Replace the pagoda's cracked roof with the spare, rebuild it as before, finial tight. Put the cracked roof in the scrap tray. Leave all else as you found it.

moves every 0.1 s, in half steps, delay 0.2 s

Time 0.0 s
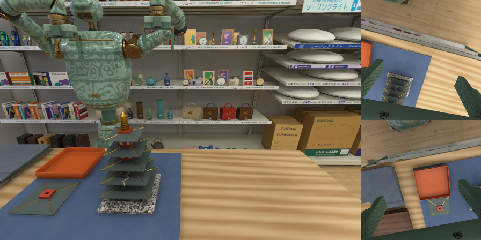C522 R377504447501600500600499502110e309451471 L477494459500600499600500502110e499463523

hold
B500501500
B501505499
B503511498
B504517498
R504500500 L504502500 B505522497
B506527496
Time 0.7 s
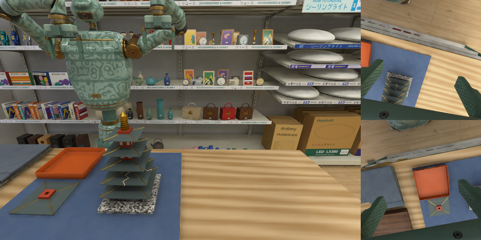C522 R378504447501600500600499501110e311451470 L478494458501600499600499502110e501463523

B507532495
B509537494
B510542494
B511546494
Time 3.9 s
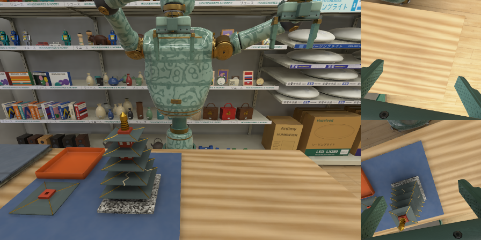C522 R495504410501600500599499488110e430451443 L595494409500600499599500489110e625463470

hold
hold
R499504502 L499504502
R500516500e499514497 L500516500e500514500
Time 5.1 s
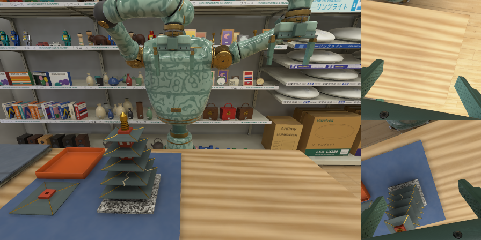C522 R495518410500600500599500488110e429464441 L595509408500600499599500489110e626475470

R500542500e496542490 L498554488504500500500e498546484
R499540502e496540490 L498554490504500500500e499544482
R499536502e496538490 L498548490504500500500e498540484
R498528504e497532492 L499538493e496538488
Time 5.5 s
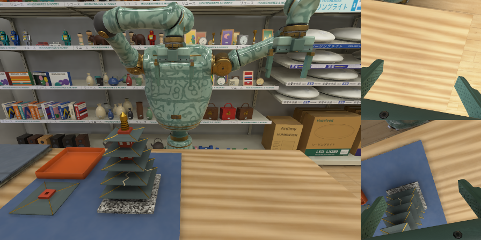C522 R495528410500600500599500488110e428473439 L595520406501600502599500489110e626484468

R500516504e499522497 L500522496e497528492
hold
hold
R499498502
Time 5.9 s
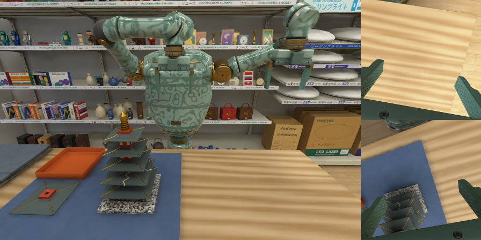C522 R495534410501600500599499488110e427480437 L595528404501600504599500488110e625492465

L499502502
hold
R497500497500508500460 L494504493497504501500
R495498496500524500460 L481506483490512502500e503518488
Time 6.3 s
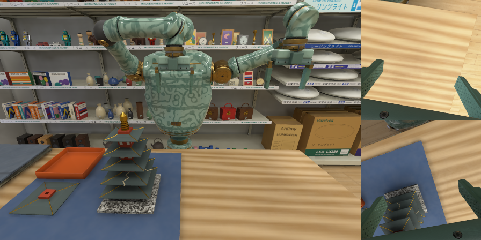C522 R495534410501600500599499488110e427480437 L595528404501600504599500489110e625492465

R489498489500550500460 L462514462476526501500e506538476
R483496478500580500470 L441524434457546499500e507554468
R479494472499602502500 L425528416443564496500e505550472
R477494471499612502500 L416528411437574491500
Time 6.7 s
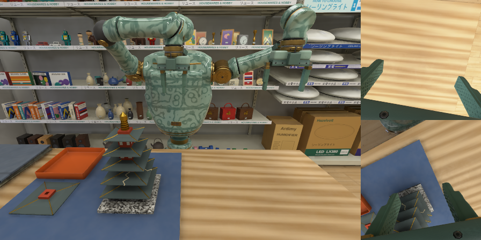C522 R493533409500600500593499463042e427480437 L589530399500600492597498475110e626498460

R477494471499618502500 L412526411433580483500
R476494468500618500500 L413524418432578476500
R476494468498618499500 L414522425434574472462
R478494469497618501500 L419522435439568470500
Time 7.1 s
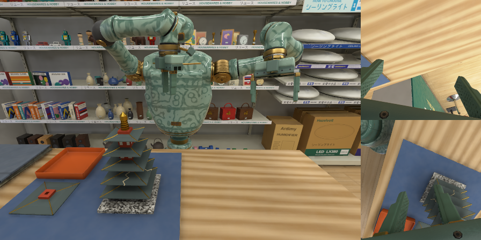C522 R489532403500600500547500412040e426480437 L575536382496590457576475440110e625504456

R477494471499620502500 L426520445441562469500
R478494469499618502500 L431518454444554468500
R476494468499620502500 L433518459447548467500
R476492468499620502500 L435520464449544468500
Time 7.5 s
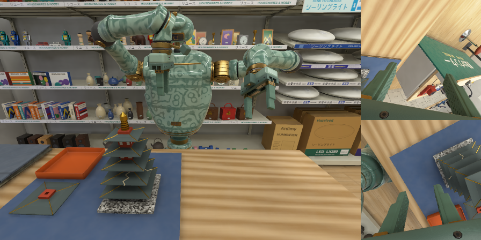C522 R484531396500600500465500406040e425481437 L558541368485567428534435432072e624509451

R476494470497618501500 L437520469449540466500e483522469
R477494471497618501500 L438520472447538465500e478526465
R477494471499618502500 L439520474446536462500e476532464
R476494468499618502500 L438524476447534460500
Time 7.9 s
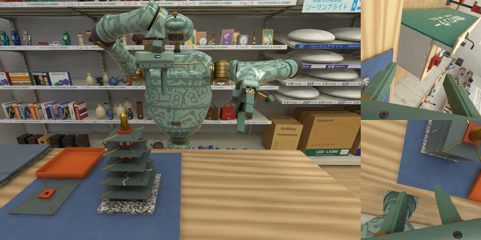C522 R479530389499600500403500476040e425482436 L543545359472540413491409461072e620515443

R478492469499618502500 L434526481445534460500
R478494469497620501500 L433530485442534458500
R478494469497620501500 L431532488440534457500
R476496468499620502500 L430536492440534457500e462546467
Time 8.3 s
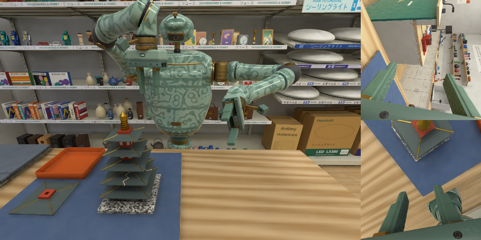C522 R474528383500600501418499558040e427483435 L530550354458516411460409502072e614523436

R476496468499618502500 L428538496440534457500e456540464
R478498469499618502500 L426540501441536460500e454536465
R479504472497618501500 L426544506445540462500e451532466
R477506471497618501500 L428546511448542463500e449524468
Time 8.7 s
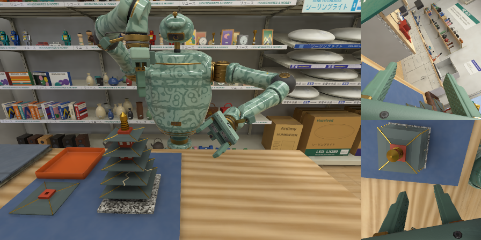C522 R470527377500600501480499598040e429484434 L518556352442498418442431543072e607530430

R479510474500618500500 L425552518449548466500e436512460
R479512472500620500500 L421560528452558469500e420500453
R479516472499618502500 L423562533458568471500
R480516474499612502500 L432562539468572473500
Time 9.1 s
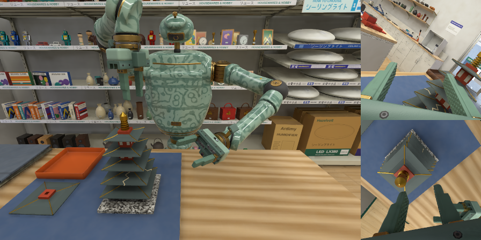C522 R465529371500600500560499580040e431487433 L502565354419488443448470580072e596535423

R484514480499592502500 L444552540481564479500
R488508486499566502500 L463540532491550485500
R494504493498538499500 L481522518497530492500e451526497
R499502497498516499500 L494508508
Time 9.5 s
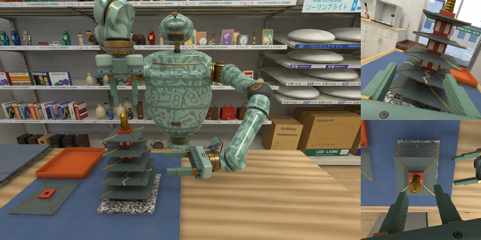C522 R461532365500600501599500513040e435492431 L488578361401496490490498599072e576537415

hold
L499498502
hold
hold
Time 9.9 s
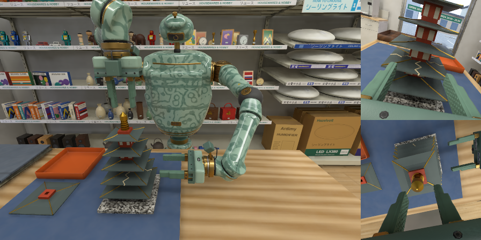C522 R460533364500600500600500496040e435493430 L486581364400500503503500600072e569540414

hold
R501496503
hold
hold
hold
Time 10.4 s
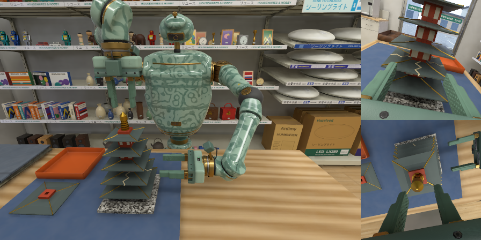C522 R460533364500600500600500497040e435492430 L486581364400500503503500600072e569540414

R497506503500490500500 L487496501
R494516504500482500500 L470494500498500499500
R491528505500478500500 L448492500
R492536503500480500500 L433492500498500499500
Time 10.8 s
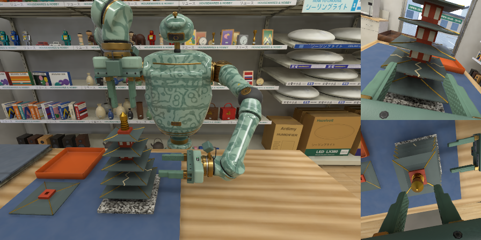C522 R460534364500600500600500503040e433493430 L483581364400500503503500600072e568540414

R495534502 L428494500
R499528502500496500460 L434498503
R501514503 L442500504
L446498504
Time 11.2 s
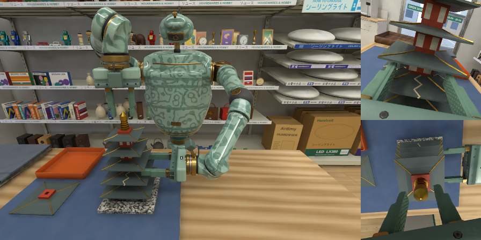C522 R459541364500600500599500512040e429495430 L471579363400500503503501600072e560541413

R501502503 L454498500
L465498501
L480500502
hold
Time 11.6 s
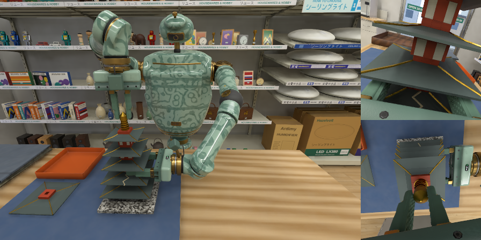C522 R459542364500600500599500512021e429495430 L459579364400500503503501600072e549543414

hold
L502498501498500499460
L500498500498500499460
L500498500500500500460
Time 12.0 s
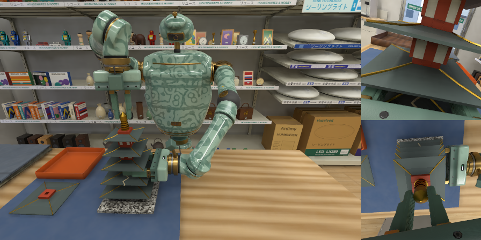C522 R459542364500600500599500512021e428495430 L458580364400500503503501600070e548544414

L499500502500500500460
L499500502500500500490
L500500500500500500490
L500500500500500500490
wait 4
R501502503501452498500
R501502503501402498500
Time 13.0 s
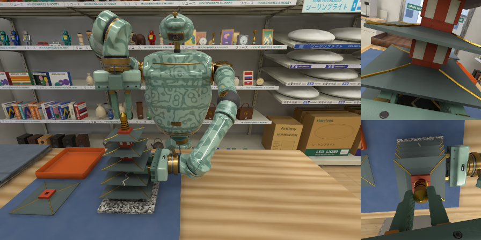C522 R459542364500600500599500512021e428495430 L458579364400501503503501600045e548544414

R501502503503378499500
R501502503502376501500
R501502503501376498500
R501502503501374498500
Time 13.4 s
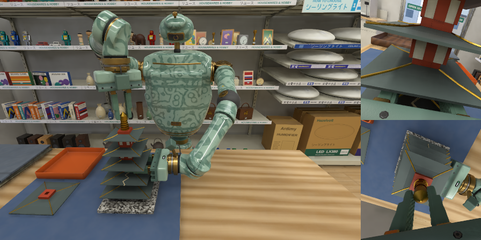C522 R459541364500600500571500570021e429495430 L458579364400501503503501600045e548544414

R501502503502374501500
R501502503502376501500
R501502503501376498500
R501502503501376498500
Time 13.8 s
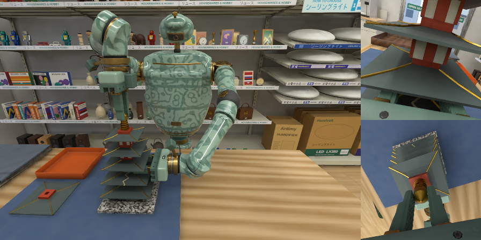C522 R459541364500600500501500600021e429495430 L458579364400501503503501600045e548544414

R501502503500376500500
R501502503500376500500
R500502504503376499500
R500502504503376499500
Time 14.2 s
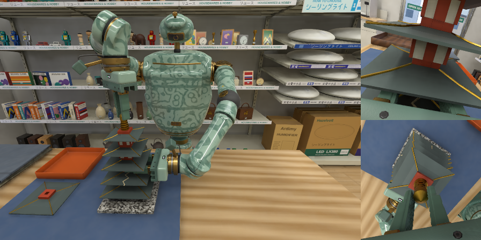C522 R459541364500600499417500556021e429494430 L458579364400501503503501600045e548544414

R500502504503376499500
R500502504500376500500
R500502504500376500500
R500502504503376499500
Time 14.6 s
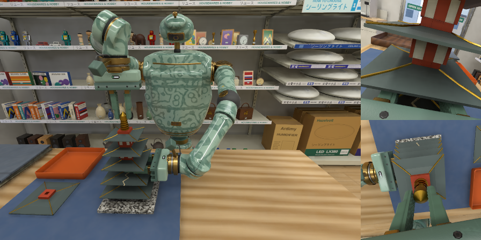C522 R459541364500600500404500471021e429493430 L458579364400501503503501600045e548544414

R500502504503376499500
R500502504503376499500
R498502504503378499500
R498502504502376501500
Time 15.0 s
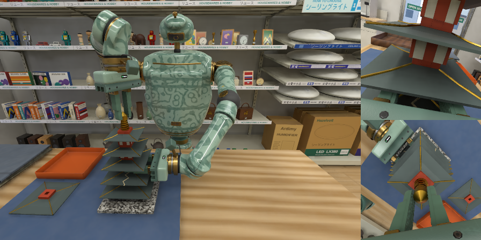C522 R459541364500600499462499408021e429493430 L458579364400500503503501600045e548544414

R498502504502374501500
R499502502503374499500
R499502502503376499500
R499502502500386500500
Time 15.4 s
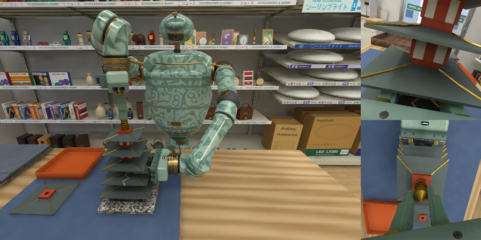C522 R459541364500600499548499412021e430493430 L458579364400500503503501600045e548544414

R499502502500424500500
hold
R499502502502494501500
hold
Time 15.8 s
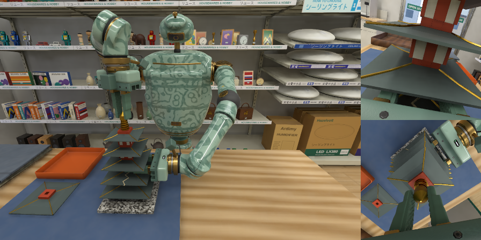C522 R459541364500600500591500459021e430493430 L458579364400500503503501600045e548544414

hold
R499502502500548500510
R499502502500598500500
R499500502502622501500
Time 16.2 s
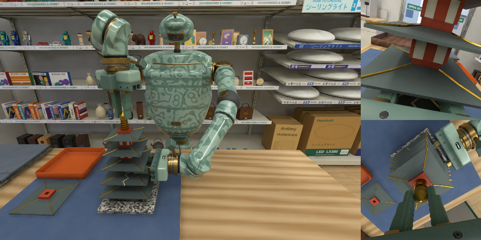C522 R459541364500600500592500460021e430493430 L458579364400500503503501600045e548544414

R501498503502624501500
R502498501499624502500
R500498500499622502500
R500498500499622502500
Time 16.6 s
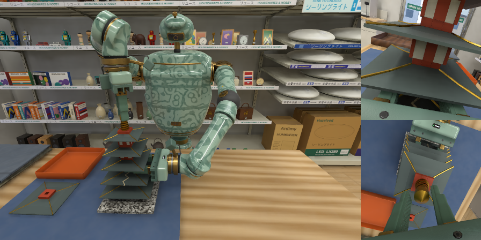C522 R459542365500600501537500407031e430493430 L458579364400500503503501600045e548544414

R500500500499624502500
R499500502499624502500
R499500502500624500500
R500500500500624500500
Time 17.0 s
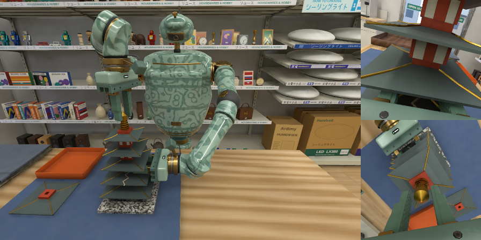C522 R459542365500600500452500412031e430493430 L458579364400500503503501600045e548544414

R500500500499624502500
R502498501499622502500
R499498502499624502500
R499500502500624500500
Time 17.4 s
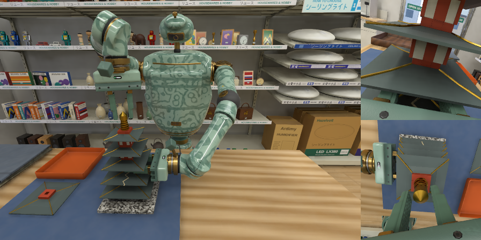C522 R459542365500600500402500482031e430494430 L458579364400500503503501600045e548544414

R500500500500622500500
R500500500499622502500
R500500500499624502500
R499500502499624502500
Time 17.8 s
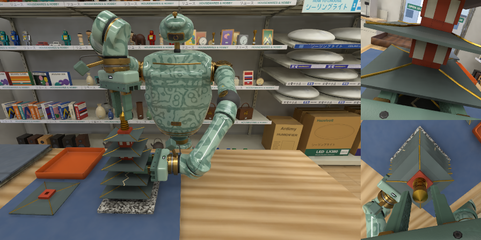C522 R459542365500600500424500565031e429494430 L458579364400500503503501600045e548544414

R499500502500624500500
R500500500500622500500
R500498500500624500500
R502498501500624500500
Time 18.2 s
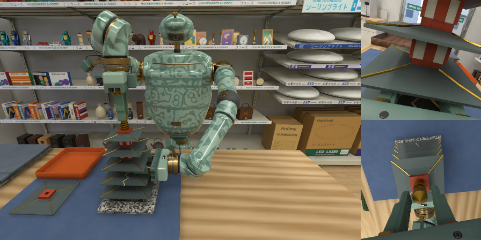C522 R459542365500600500513500599031e429494430 L458579364400500503503501600045e548544414

R499498502500606500484
R499500502500524500500
R499500502500436500500
R500500500500386500500
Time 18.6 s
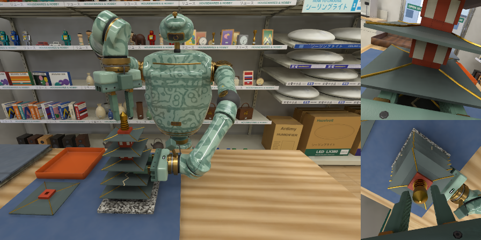C522 R459542365500600500576500565031e429495430 L458579364400500503503501600045e548544414

R500498500500376500500
R502498501500378500500
R501498503500378500500
R501498503501378498500
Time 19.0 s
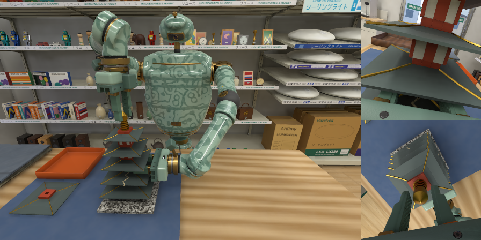C522 R459542364500600500523500597021e429494430 L458579364400500503503501600045e548544414

R501498503501378498492
R501498503500376500500
R501498503500376500500
R500498504501376498500
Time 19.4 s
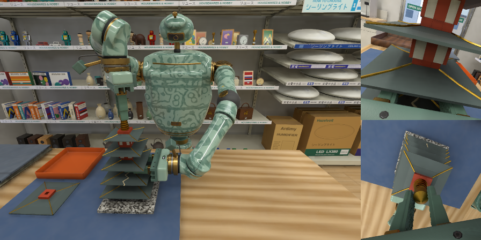C522 R459542364500600500432500573021e429494430 L458579364400500503503501600045e548544414

R500498504501378498500
R500498504501378498500
R500498504501376498500 L501500503
R500498504501376498500
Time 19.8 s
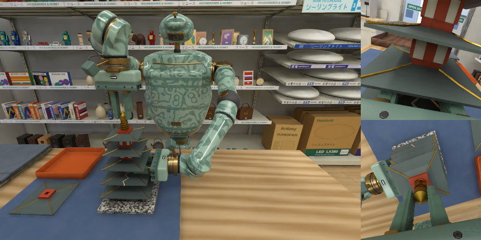C522 R459542364500600500400500504021e429494430 L458579364400500503503501600045e548544414

R500498504503376499500
R498498504503376499500 L499500502500500500500
R498498504501376498500
R498498504501376498500
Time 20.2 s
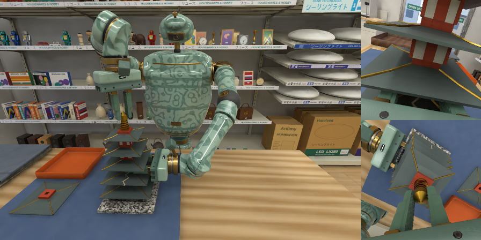C522 R459542364500600500434500425021e430493430 L458579364400500503503501600045e548543414

R498498504500376500500
R498498504500376500500
R499498502500378500500
R499498502501376498500
